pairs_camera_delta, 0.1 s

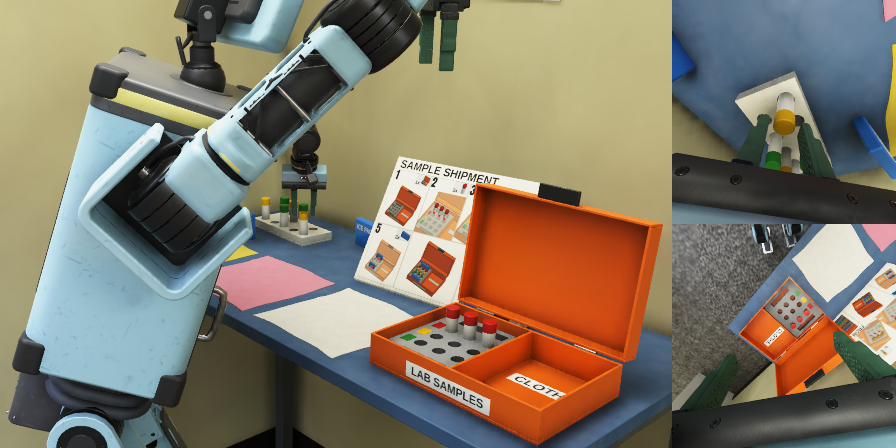R 154 -254 1233, -2 96 28, -14 -28 95, 110. L -83 -36 2054, -4 85 52, -100 -2 -4, 35. Base. Camera 636, 2 -96 -28

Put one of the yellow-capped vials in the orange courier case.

R: position x=+0 y=+0 z=+0 | L: position x=+0 y=+13 z=+3 rotation rx=+0.0 ry=+0.3 rz=-0.2 | base forward=+0 left=+0 turn_left=+0.0
